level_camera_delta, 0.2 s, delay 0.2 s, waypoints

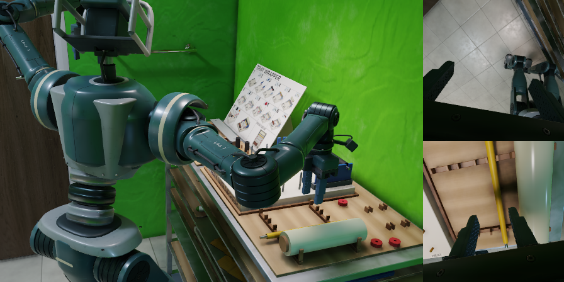R 270 518 944, 0 100 0, 37 0 -93, 44. L -448 312 1570, 0 100 0, 86 0 -51, 110. Base. Camera 640, 1 37 93, 100 -3 0

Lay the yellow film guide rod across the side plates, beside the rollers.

R498502488500506500500 L500500500 B500500500
